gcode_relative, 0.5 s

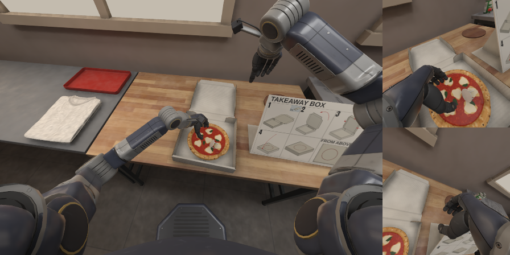R 574 -241 344, 0 0 -100, 86 -51 0, 36, tips 15 22 124, 21 72 126, 4 72 125, -13 73 121, -28 75 109. L 485 -62 94, -17 -40 -90, -93 37 1, 63, tips 15 -8 124, 21 -86 126, 4 -86 125, -12 -86 122, -27 -88 109. Base. Head 0 54. Camera 108 -1 648, 59 0 -81, 0 -100 0

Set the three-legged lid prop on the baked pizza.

T1 G91 G1 X0.0 Y0.0 Z0.0 A0.0 B0.0 C0.0 S35.8
T2 G91 G1 X-17.4 Y-20.7 Z-13.6 A-7.4 B2.6 C-0.6 S62.9
